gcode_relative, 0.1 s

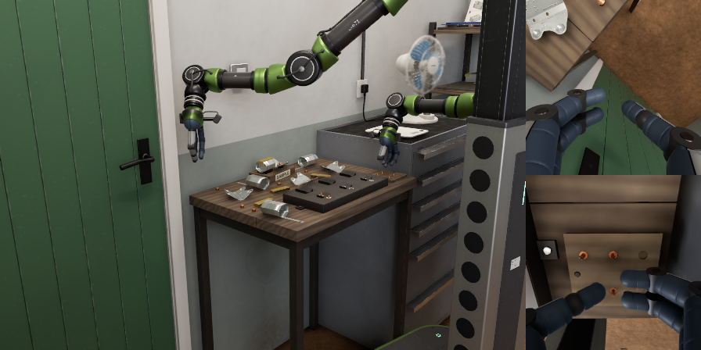R 388 -65 44, 0 0 -100, 29 -96 0, 13, tips 0 -16 130, 12 15 131, -12 14 130. L 495 680 183, 0 0 -100, -77 64 0, 17, tips 0 17 146, 12 -17 147, -12 -17 147. Base. Camera -891 1354 558, 80 -53 -28, -56 -83 -2

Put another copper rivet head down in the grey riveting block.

T1 G91 G1 X1.2 Y0.7 Z-1.7
T2 G91 G1 X0.0 Y0.0 Z0.0 A0.0 B0.0 C0.0 S17.4
